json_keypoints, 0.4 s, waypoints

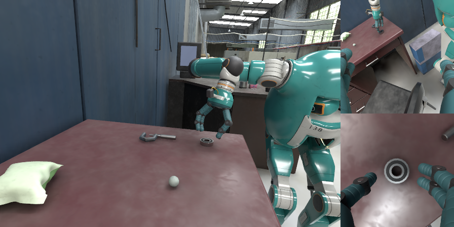R 360 -489 49, 28 -25 -92, -58 -81 5, 62, tips 0 -40 145, 12 39 147, -12 38 146. L 408 107 241, -28 -88 -39, -80 44 -42, 126, tips 0 75 145, 12 -74 147, -12 -74 147. Camera 1042 -511 297, -95 -17 -28, -18 98 4
{"right": {"points": [325.6, -458.6, 160.0, 383.3, -456.0, 47.2, 335.8, -522.2, 50.8], "thumb": [0.0, -40.0, 145.3], "index": [11.5, 38.8, 146.6], "middle": [-11.5, 38.5, 146.5]}, "left": {"points": [441.6, 212.1, 287.7, 350.1, 138.6, 210.5, 466.5, 74.7, 271.5], "thumb": [0.0, 75.2, 145.4], "index": [11.5, -74.1, 146.5], "middle": [-11.5, -74.1, 146.5]}}

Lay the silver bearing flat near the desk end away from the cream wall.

{"right": {"points": [332.5, -464.3, 131.9, 390.3, -461.4, 19.0, 342.5, -528.1, 22.7], "thumb": [0.0, -40.6, 145.2], "index": [11.5, 39.1, 146.5], "middle": [-11.5, 38.6, 146.5]}, "left": {"points": [441.7, 212.0, 287.7, 350.1, 138.6, 210.5, 466.6, 74.7, 271.4]}}
